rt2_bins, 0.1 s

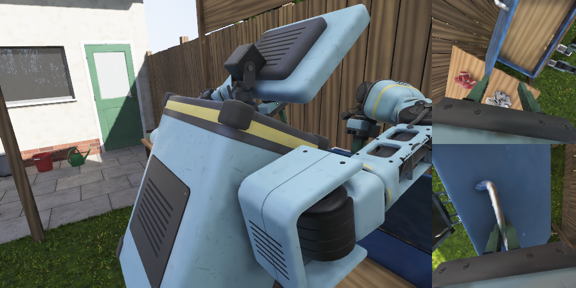R 532 -19 478, -26 0 -97, 97 -1 -26, 12. L 417 215 555, 34 0 -94, -93 -16 -34, 61. Base. Camera -224 -472 776, 45 85 -28, 87 -48 -6

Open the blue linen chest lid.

0 128 128 128 128 128 128 254 128 128 128 128 128 128 114 128 128 128
